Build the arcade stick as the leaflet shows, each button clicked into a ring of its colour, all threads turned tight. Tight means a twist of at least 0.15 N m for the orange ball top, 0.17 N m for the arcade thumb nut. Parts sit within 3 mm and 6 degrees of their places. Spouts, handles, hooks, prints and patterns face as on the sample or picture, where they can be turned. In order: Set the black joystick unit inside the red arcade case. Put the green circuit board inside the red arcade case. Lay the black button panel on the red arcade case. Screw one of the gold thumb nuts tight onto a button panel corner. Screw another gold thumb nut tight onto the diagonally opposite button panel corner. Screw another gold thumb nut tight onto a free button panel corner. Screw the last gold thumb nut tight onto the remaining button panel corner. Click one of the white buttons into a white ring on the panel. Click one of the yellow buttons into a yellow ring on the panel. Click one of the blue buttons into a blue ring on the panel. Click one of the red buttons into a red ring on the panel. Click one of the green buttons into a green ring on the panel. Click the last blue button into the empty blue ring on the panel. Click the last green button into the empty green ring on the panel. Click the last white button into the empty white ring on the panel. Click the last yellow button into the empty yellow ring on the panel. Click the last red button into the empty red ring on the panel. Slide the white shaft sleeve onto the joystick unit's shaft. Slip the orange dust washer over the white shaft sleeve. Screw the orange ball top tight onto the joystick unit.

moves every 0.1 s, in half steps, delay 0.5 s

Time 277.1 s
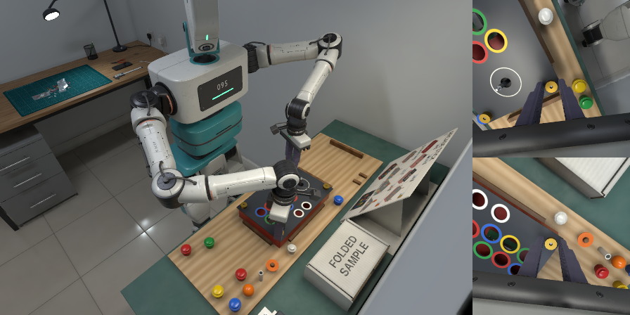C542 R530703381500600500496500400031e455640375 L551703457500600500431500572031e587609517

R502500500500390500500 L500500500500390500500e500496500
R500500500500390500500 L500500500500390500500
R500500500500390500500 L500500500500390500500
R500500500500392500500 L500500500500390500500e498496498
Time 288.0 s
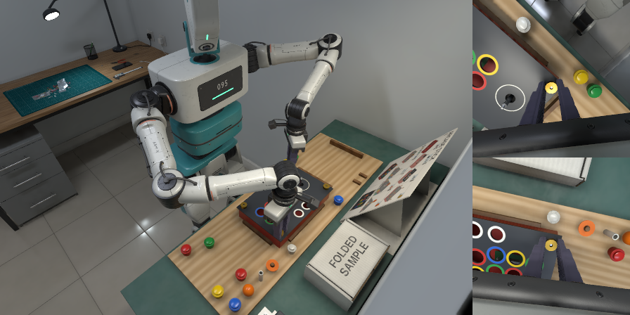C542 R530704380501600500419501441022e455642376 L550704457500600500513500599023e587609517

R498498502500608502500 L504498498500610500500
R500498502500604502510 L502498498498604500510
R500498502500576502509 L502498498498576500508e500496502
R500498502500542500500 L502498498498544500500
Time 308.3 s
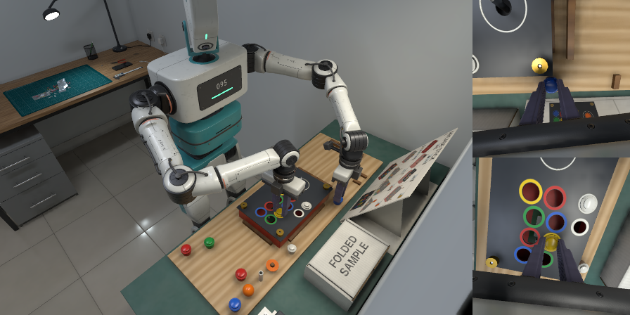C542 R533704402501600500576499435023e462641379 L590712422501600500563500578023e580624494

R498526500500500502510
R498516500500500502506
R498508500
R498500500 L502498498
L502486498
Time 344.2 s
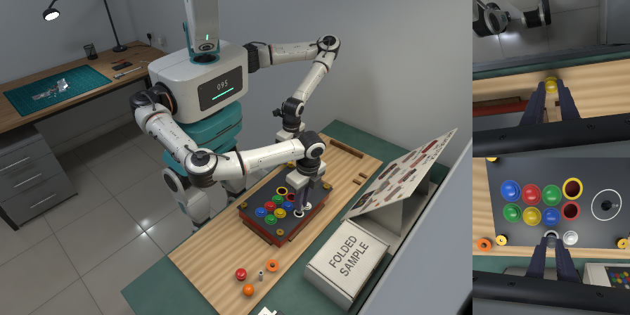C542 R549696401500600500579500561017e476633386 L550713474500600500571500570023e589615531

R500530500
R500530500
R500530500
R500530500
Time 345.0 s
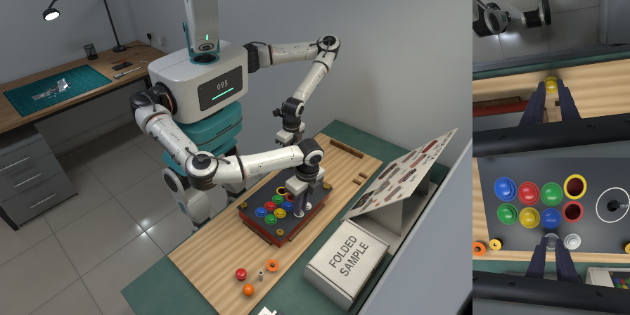C542 R549703401500600500579500561017e475636387 L550712475500600500571500570023e589615531

hold
hold
R500528500502500500510
R500516500502500500507 L504498498
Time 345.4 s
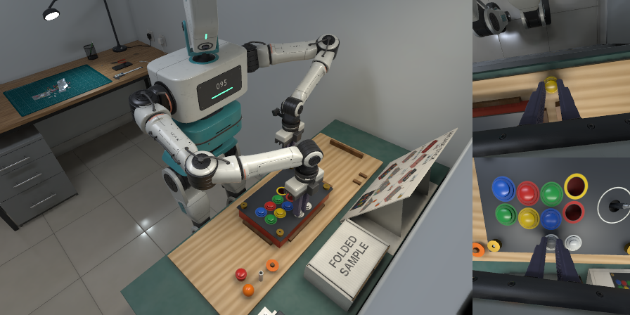C542 R549704401500600500579500561017e476637387 L549713475500600500571500570023e589615531

R500508500 L502486498
R500500500500500500500 L500470498e498478506
L500446500e496464514
R500496498 L500426498
R500484500 L496418482
R498470498 L490426460
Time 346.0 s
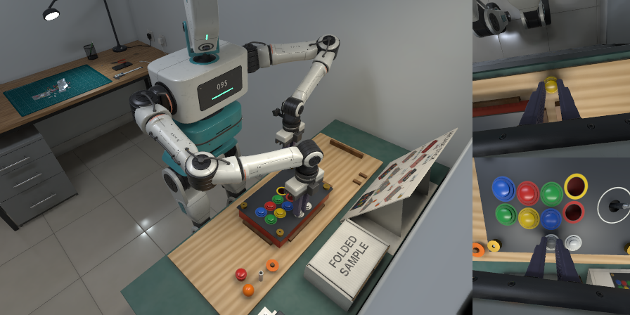C542 R549704401500600500579500561023e475636386 L550711475500600500571500570023e589614531

R484462484 L482456432
R466460468500498500515 L479490412e489484404
R448478450 L477510404e483494398
R432502436 L477514402
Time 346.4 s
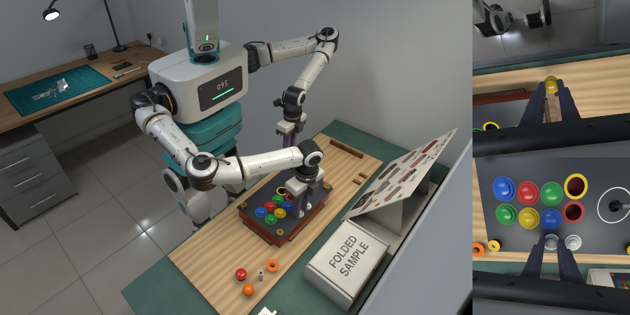C542 R549702401500600500579500561024e475636386 L550697473500600499571500571023e588606534

R426514431502498502500 L477514402
R426514431 L477514404
R426514431500498500500 L479514412
R426514431500498500500 L483514424
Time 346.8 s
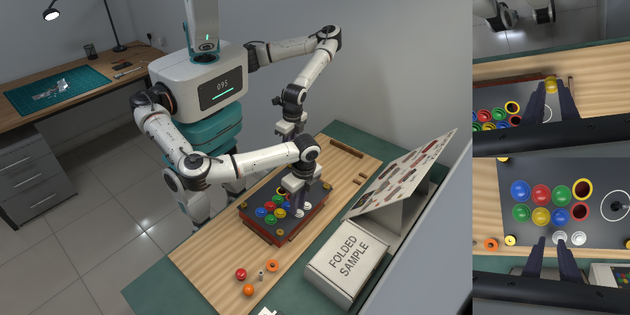C542 R542695394501600500579500562024e468632381 L545692455500600501571499570023e585602515

R428514432500498502500 L488510446
R428514432500498502500 L494506468
R428512432500498500500 L500502486
R428512432500498500500 L500500496
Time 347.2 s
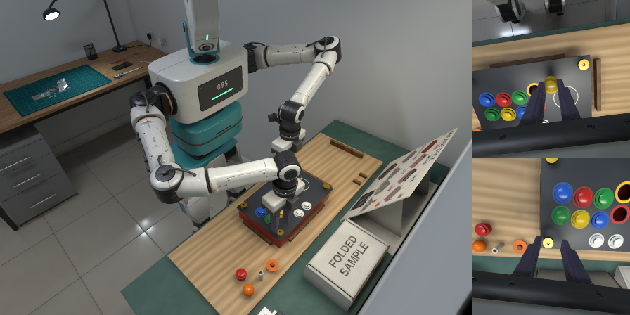C542 R524698377501600500578499563039e451634373 L540695433500600501571499570023e579606495

R434516438
R446520450498498502500
R468522470
R486522486
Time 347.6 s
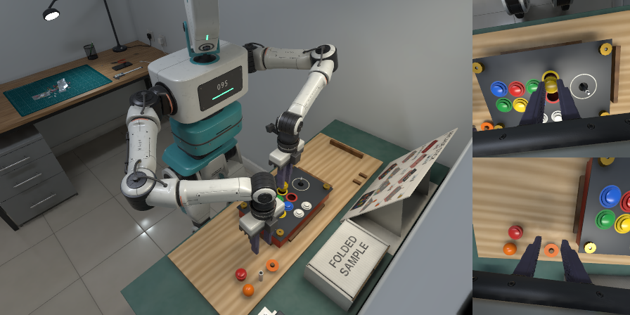C542 R510701364500600501577499564039e435634369 L538696426500600500571500570023e575608489

R496514496500500500500
hold
hold
hold
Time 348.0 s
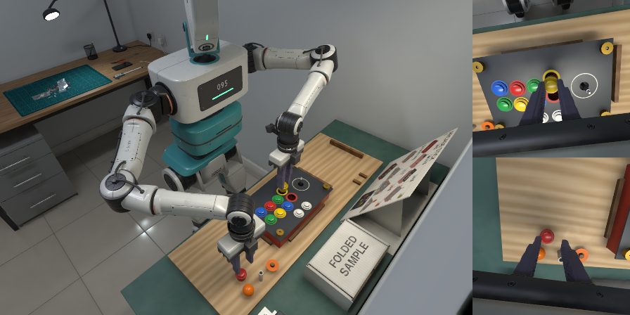C542 R499705353500600500576500565039e426634369 L538696426500600500571500570023e575608489

hold
L500500502
L498500504
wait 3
R500514500
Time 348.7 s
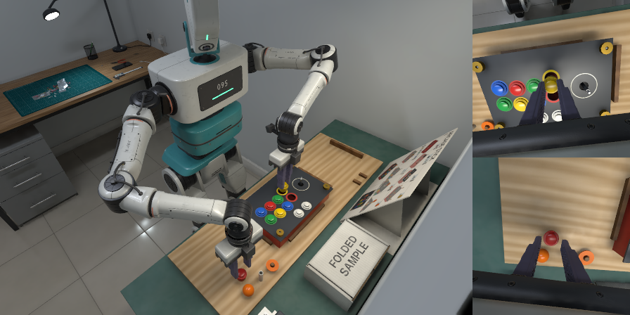C542 R498707352500600500576500565039e425635369 L538696427500600500571500570023e575608489

R498526500
R498528500
R498522498 L500502500
R500514500 L498514500
R500506500500500500460 L498526500
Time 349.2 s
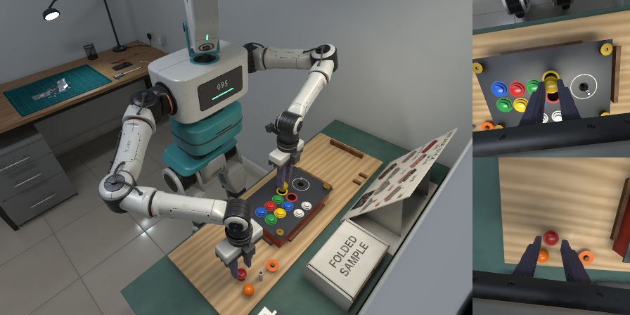C542 R498707352500600500576500565039e425635369 L538696427500600500571500570023e575608489

L498532500
L498532500
L500530500e496508492
R500500500 L500530500
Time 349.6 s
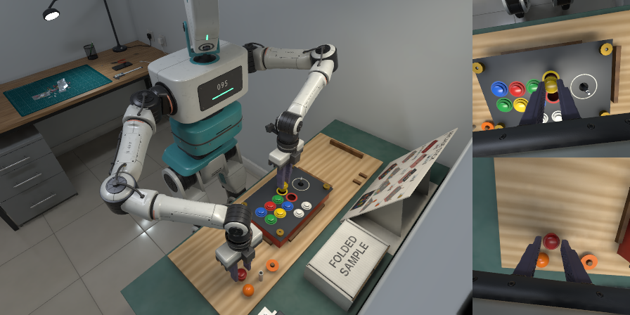C542 R498712352500600500576500565039e425637370 L538696427500600500571500570023e575608489

L500532500
L500540500
L500540500
L500538500
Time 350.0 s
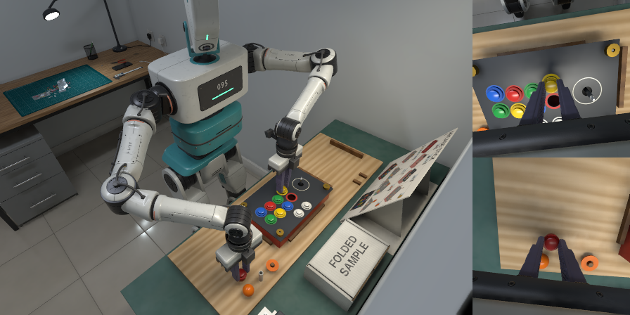C542 R498713352500600500576500565023e425637370 L538704427500600500571500570023e575611487

hold
hold
hold
hold
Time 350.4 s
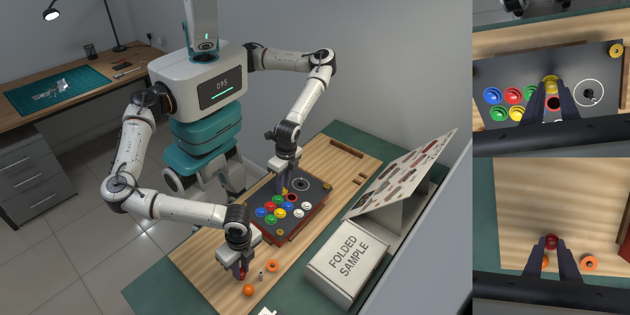C542 R498712353500600500576500565023e426637370 L538704427501600500571500570023e575611487

R504502494
hold
R504504494
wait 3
L500526500500498502510
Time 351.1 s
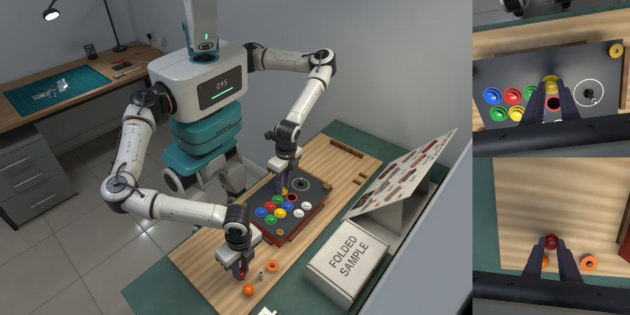C542 R498712352500600500576500565023e426637370 L538704427501600500571500570023e575611487

R502500498 L500516500500498502506
R502486500 L500508500
R504468504 L500500498500500500500
R514448518 L500498498
R526438536 L500496500
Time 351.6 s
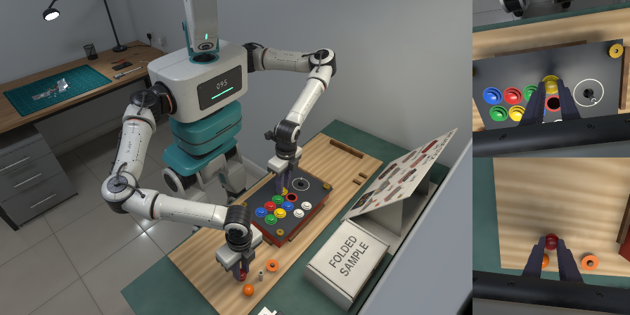C542 R498712352500600500576500565023e426637370 L538704427501600500571500570023e575611487

R542448558 L500482502
R553468576 L504468504500500500531
R559480584 L520458518
R561482584 L540458538
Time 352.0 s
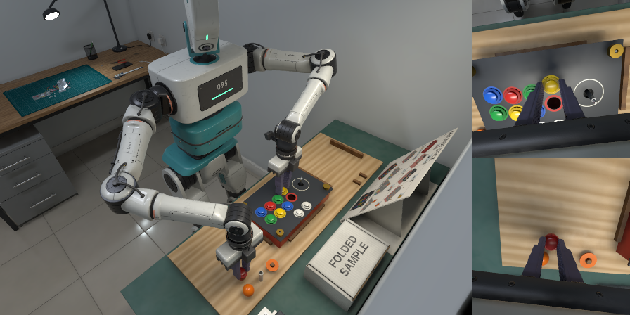C542 R499708353500600500576500565023e426635369 L538704427500600500571500571029e575611487

R561482584 L562474560
R561482584 L573492573
R561482584 L577502577e535496594
R559482584 L579504577e527498594
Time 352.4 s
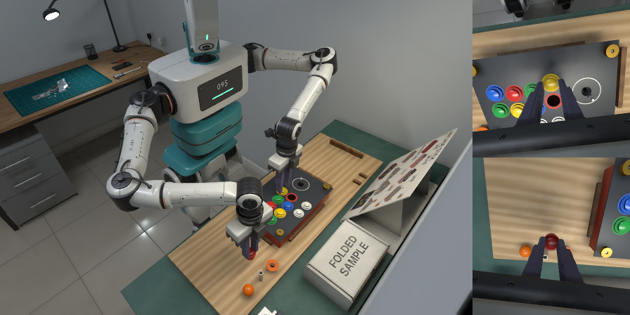C542 R510697369500600500576500565023e435633369 L540698429500600500571500571029e576608490

R559482584 L577504575e521502594
R559482584 L577502575
R559484584 L577502577
R559488582 L579502577
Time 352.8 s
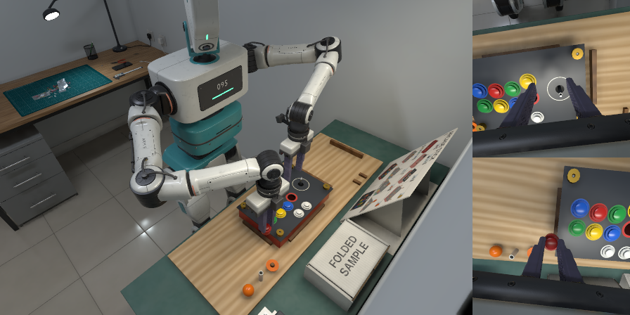C542 R522694385500600500576500565023e451632373 L552694441500600500571500571060e585606509

R552510570 L579502577
R538534554 L577502575
R520540530 L572502570e487508572
R508532510 L564502562
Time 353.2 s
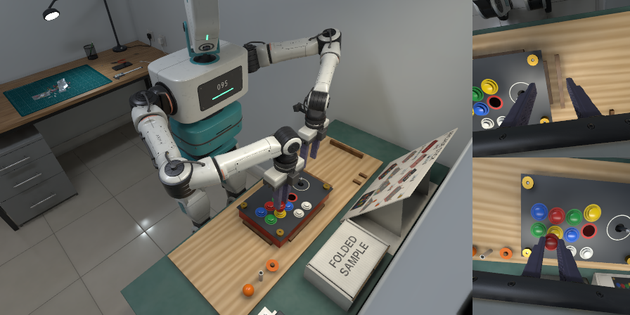C542 R535689404500600500576500565023e468631380 L570695458500600499571501571060e588607531

R502518500 L546502544
L530502528
L514502512
L504500504
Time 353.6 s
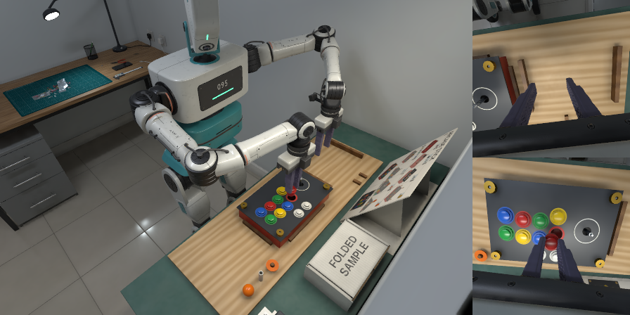C542 R545693418499600500576500565023e478633388 L587695475500600500571501571060e586611550

L500500500
hold
hold
hold
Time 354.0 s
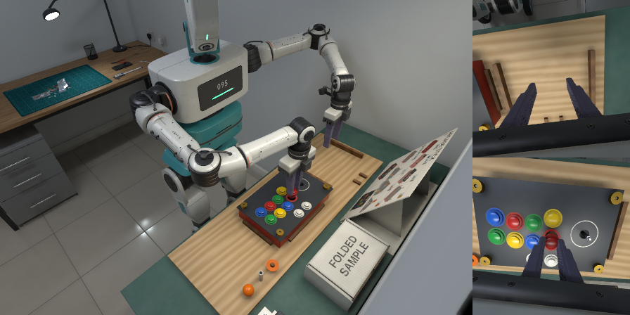C542 R546696419500600500576500565023e477634388 L596695484500600500571500571060e585612557

R498498502
hold
hold
R500500502
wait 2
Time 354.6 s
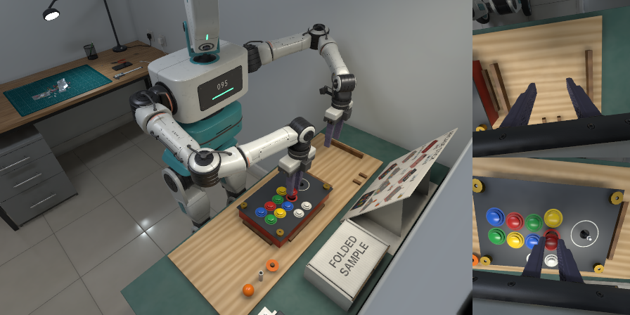C542 R546696419500600500576500565023e477634388 L596695484500600500571500571060e585612556

R500514500
R502526500
R502532500
R500530500
R500530500
R500530500
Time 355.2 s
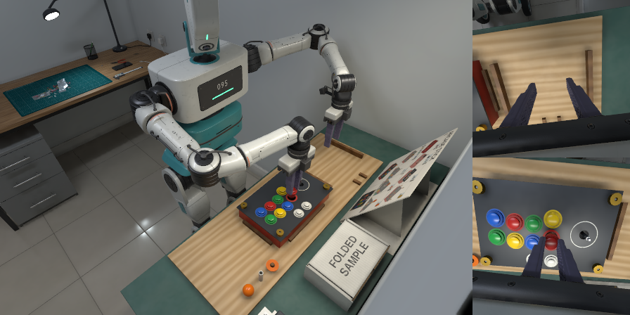C542 R545697419500600500576500565023e477634388 L596695484500600500571500571060e585612556

R500530502
R498538500
R498540500
hold
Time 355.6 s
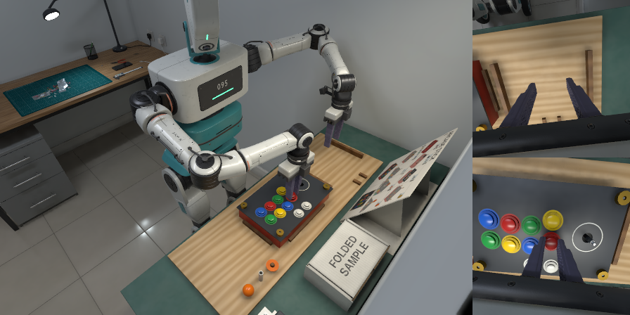C542 R546703419500600500576500565023e477637388 L596695484500600500571500571060e585612556

hold
R498526502502500502510
R498516502502500502506
R498506502
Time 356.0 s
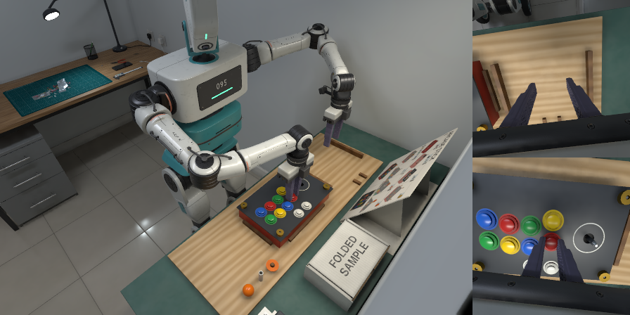C542 R546704419501600500576500565023e477638388 L595695484500600500571500571060e585612556

R500500502500500500500
R500498502
R498496500
R500482498
R498468496
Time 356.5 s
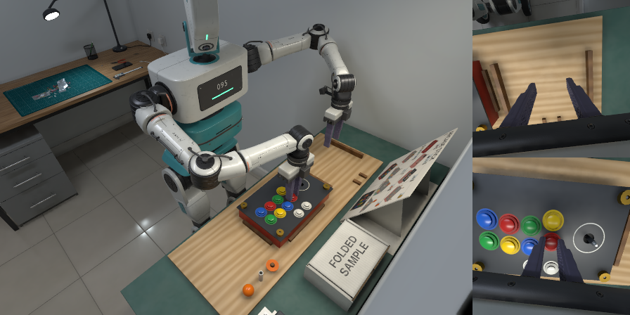C542 R546704419500600500576500565033e477638388 L596695484500600500571500571060e585612556

R488458476500498500500
R476460452500496500500
R467478428500496500500
R459500412500494500500
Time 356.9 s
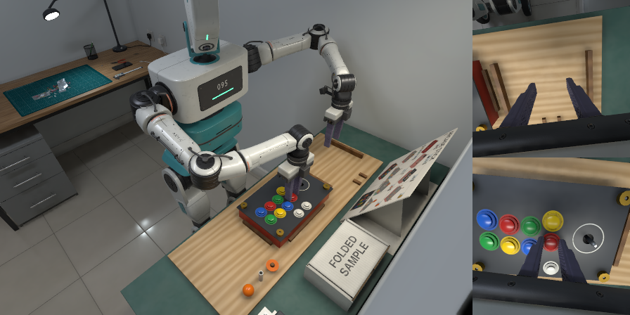C542 R546702419500600500576500565029e477637388 L596695484500600500571500571060e585612556

R455508404502494500500
R453510404502494500500
R455510404500494502500
R455508404498494502500
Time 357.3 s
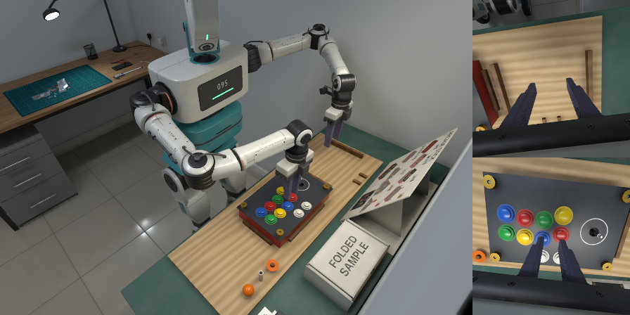C542 R541695409500600500574500567029e471633382 L596695484500600500571500571060e585612556

R455508404498494500500
R455510406500494500500
R455510406500494500500
R455508406498494500500
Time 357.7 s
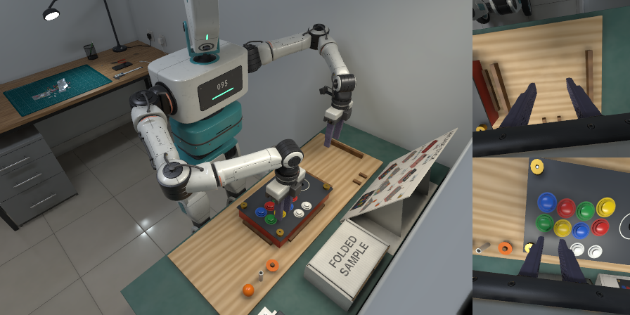C542 R531696388500600501571499570029e457633375 L596695484500600500571500571060e585612556

R459510412498494500500
R465514426
R478520454500498500500
R490524480498498500500
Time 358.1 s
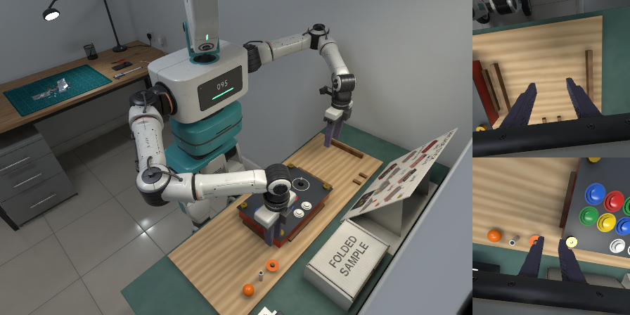C542 R521698367500600501568499574029e446632371 L596695484500600500571500571060e585612556

R498516494
hold
hold
hold
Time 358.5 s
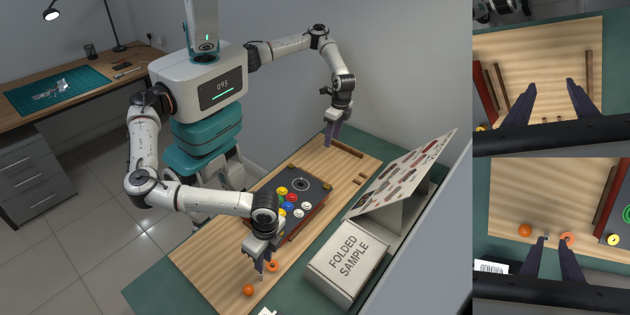C542 R513702351501600501565499576029e440633370 L596695484500600500571500571060e585612556

R500510500
R498522500
R498532502
R500536500
R500532500
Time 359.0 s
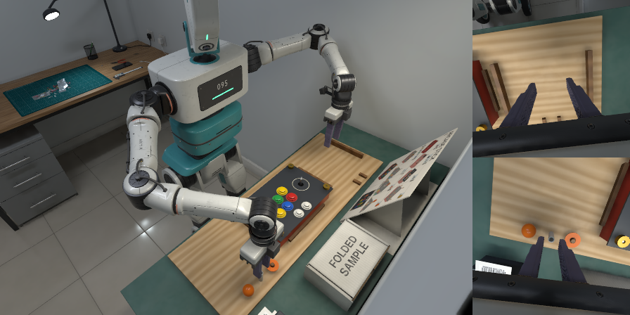C542 R513703350500600500565500576029e440633370 L596695484500600500571500571060e585612556

R500522500
R500510500
R500504500
hold
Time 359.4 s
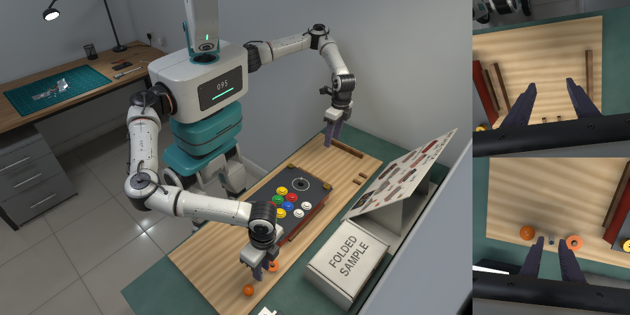C542 R513711350500600500565500576029e440636371 L596695484500600500571500571060e585612556

R500500500500500500471
hold
hold
hold
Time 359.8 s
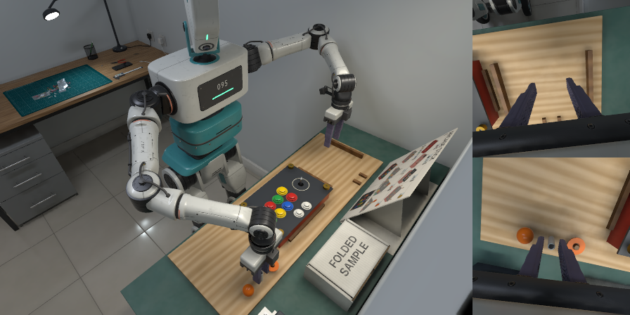C542 R513713350500600500565500576029e441637371 L596695484500600500571500571060e585612556

hold
hold
hold
hold
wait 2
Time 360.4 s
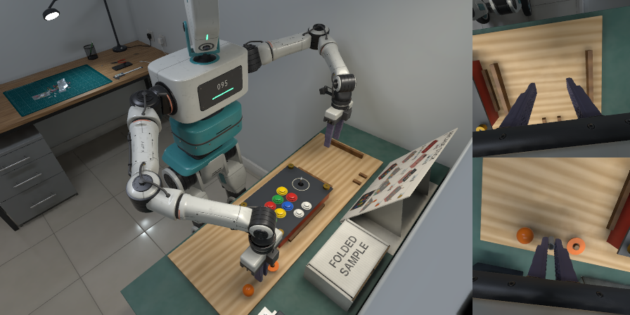C542 R513713350500600500565500576013e441637371 L596695484500600500571500571060e585612556

R500484500
R500462500
R502434502
R504418510502500502500
R520430540
R537454572
R547472590
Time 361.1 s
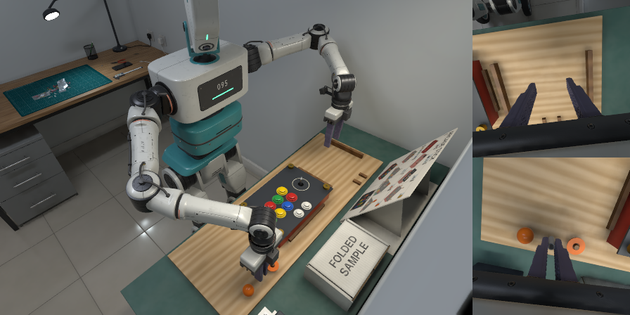C542 R513710350500600500565500576013e440636370 L596695484500600500571500571060e585612556

R551482594
R551486596
R549488596
R549488598
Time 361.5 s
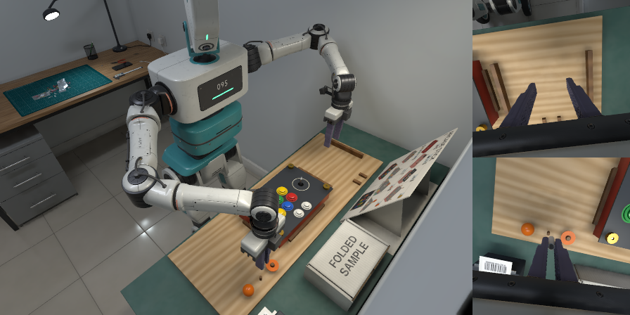C542 R516695356500600500565500576013e443630370 L596695484500600500571500571060e585612556

R549488598
R551486596
R551486594
R551486596
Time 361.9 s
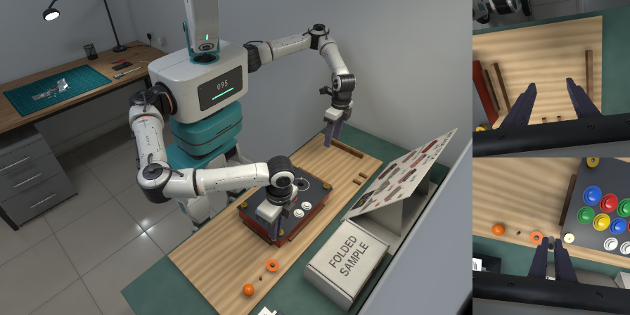C542 R527691377500600500565500576013e454629373 L596695484500600500571500571060e585612556

R549486596
R549486596
R549488596
R547490590
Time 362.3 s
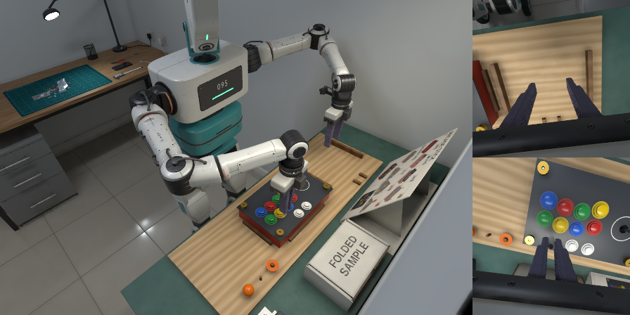C542 R539688401499600500565500576013e468628380 L596695484500600500571500571060e585612556

R541496578
R526508550
R512518522
R504516504
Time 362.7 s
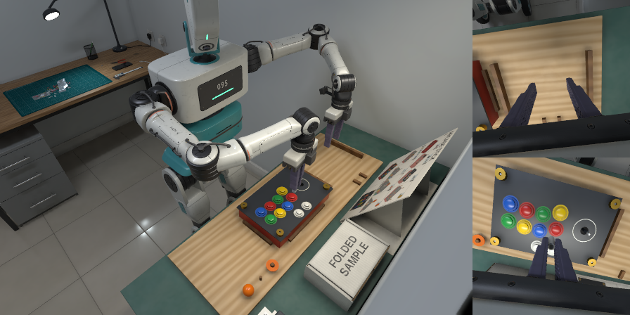C542 R550685423499600500565500576013e483626392 L596695484500600500571500571060e585612556

hold
hold
hold
R500512500
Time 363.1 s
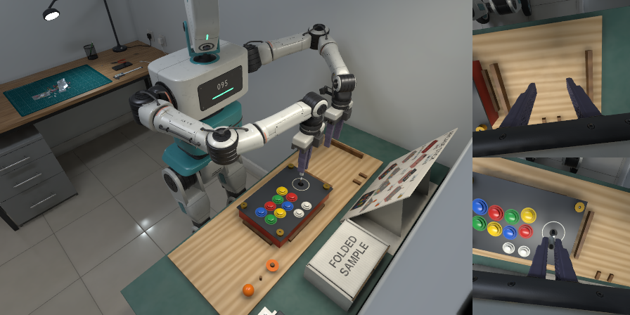C542 R556686435499600500565500576013e490626401 L596695484500600500571500571060e585612556

R500526498e498520500
R500540498
R500546500
R500542500
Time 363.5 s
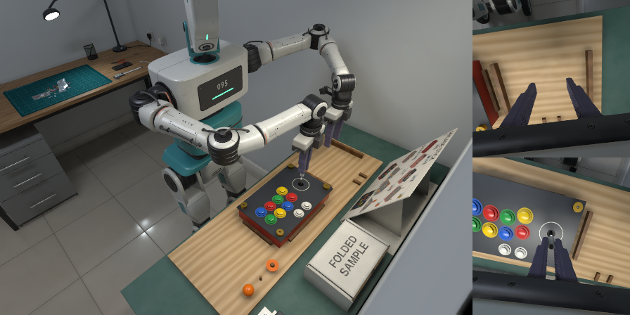C542 R557687435500600500565500576013e490627400 L596695484500600500571500571060e585612556

R500532502
R500522500
R500518500
R500516500
